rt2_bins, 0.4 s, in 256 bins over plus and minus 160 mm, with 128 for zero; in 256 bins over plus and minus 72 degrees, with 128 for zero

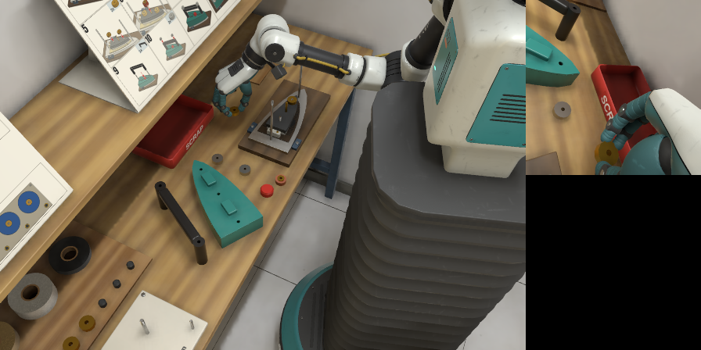R 453 -265 114, 0 0 -100, 90 43 0, 19, tips 15 29 124, 24 62 125, 6 63 125, -10 43 56, -22 41 51. Base. Camera 277 642 1035, 7 -61 -79, -99 -12 1

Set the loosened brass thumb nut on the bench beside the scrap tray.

0 154 128 71 128 128 128 244 128 128 128 128 128 128 128 128 128 128 128 128 128 128 128 128 128 128
